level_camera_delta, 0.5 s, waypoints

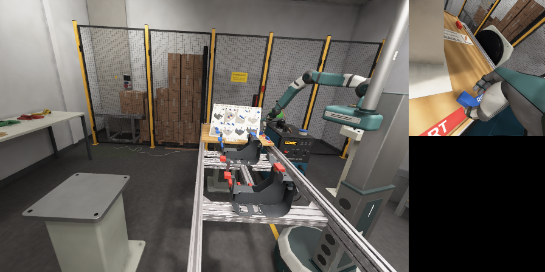R 563 462 1541, -2 100 -1, -46 0 89, 42, tips 15 18 124, 21 75 125, 4 75 125. Base. Camera 517, 2 34 94, 100 -5 0

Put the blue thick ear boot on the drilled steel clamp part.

R500521500500500500501t500500500i500500500m500500500 B500500500
